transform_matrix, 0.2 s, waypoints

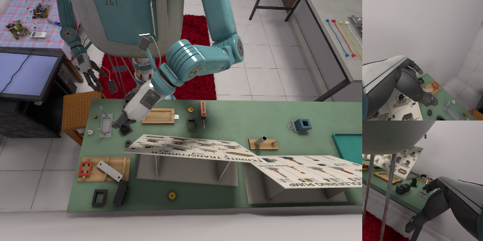R 189 -173 870, 26 49 -83, 94 8 34, 96, tips 15 -12 123, 21 106 124, 4 106 125. L 486 16 1129, -19 -65 -74, -96 30 -1, 52, tips 15 2 125, 15 -87 123, 6 -44 74. Base. Camera 713 150 1558, -42 6 -90, 2 100 6
right matrix: -0.234 0.937 0.260 0.189 0.866 0.079 0.494 -0.173 0.442 0.341 -0.830 0.870; gripper: 0.096; thumb: 0.015 -0.012 0.123; index: 0.021 0.106 0.124; middle: 0.004 0.106 0.125
left matrix: -0.224 -0.955 -0.193 0.486 -0.704 0.296 -0.646 0.016 0.674 -0.009 -0.739 1.129; gripper: 0.052; thumb: 0.015 0.002 0.125; index: 0.015 -0.087 0.123; middle: 0.006 -0.044 0.074
base: 0.000 0.000 0.000

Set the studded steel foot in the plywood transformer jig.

right matrix: -0.234 0.937 0.260 0.189 0.866 0.079 0.494 -0.174 0.442 0.341 -0.830 0.870
left matrix: -0.406 -0.887 -0.221 0.472 -0.699 0.457 -0.549 -0.018 0.588 -0.068 -0.806 1.090; gripper: 0.039; thumb: 0.015 -0.008 0.118; index: 0.016 -0.077 0.107
